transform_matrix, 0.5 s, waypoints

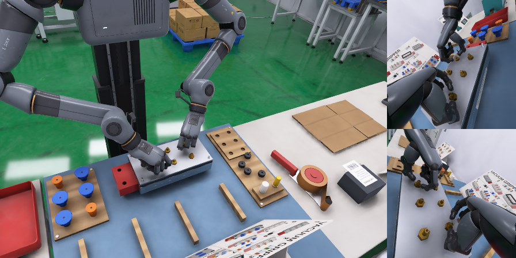R 400 -23 89, 2 9 -100, 70 71 8, 12, tips 17 27 107, 26 66 109, 6 44 69, -13 42 61. L 338 119 86, 2 -7 -100, -77 63 -6, 13, tips 17 -25 108, 26 -65 109, 6 -45 68, -13 -41 62. Base. Camera 937 -230 821, -62 39 -68, 46 88 9
right matrix: -0.716 0.697 0.021 0.400 0.696 0.712 0.090 -0.023 0.048 0.079 -0.996 0.089; gripper: 0.012; thumb: 0.017 0.027 0.107; index: 0.026 0.066 0.109; middle: 0.006 0.044 0.069; ring: -0.013 0.042 0.061
left matrix: -0.636 -0.771 0.024 0.338 -0.771 0.633 -0.069 0.119 0.038 -0.063 -0.997 0.086; gripper: 0.013; thumb: 0.017 -0.025 0.108; index: 0.026 -0.065 0.109; middle: 0.006 -0.045 0.068; ring: -0.013 -0.041 0.062
base: 0.000 0.000 0.000

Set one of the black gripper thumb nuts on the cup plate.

right matrix: -0.716 0.697 0.021 0.399 0.696 0.712 0.090 -0.023 0.048 0.079 -0.996 0.089; thumb: 0.017 0.027 0.108; middle: 0.006 0.044 0.074; ring: -0.013 0.040 0.067
left matrix: -0.636 -0.771 0.024 0.338 -0.771 0.633 -0.070 0.119 0.039 -0.064 -0.997 0.087; gripper: 0.011; thumb: 0.017 -0.027 0.108; index: 0.026 -0.066 0.109; middle: 0.006 -0.044 0.075; ring: -0.013 -0.040 0.067
